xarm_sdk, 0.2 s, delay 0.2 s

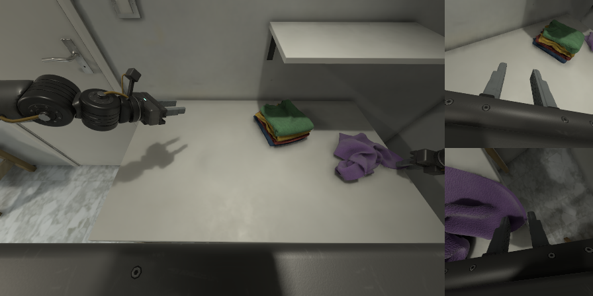R 434 -725 18, 34 -6 -94, -32 -94 -6, 29. L 537 149 227, 62 -63 -47, -71 -70 0, 39. Base. Head 0 54. Camera 123 0 574, 58 0 -81, 0 -100 0
right.set_servo_cartesian([433.6, -724.8, 18.4, -176.4, -20.1, -20.2])
right.set_gripper_position(222)
left.set_servo_cartesian([536.9, 148.7, 227.0, 179.5, -62.1, -44.9])
left.set_gripper_position(305)
base.move(0.0, 0.0, 0.0)
head.move(0.0, 54.5)

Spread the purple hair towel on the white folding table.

right.set_servo_cartesian([436.3, -716.9, 19.4, -176.4, -19.9, -20.1])
right.set_gripper_position(106)
left.set_servo_cartesian([536.9, 148.6, 227.0, 179.5, -62.1, -44.9])
head.move(-0.1, 54.4)
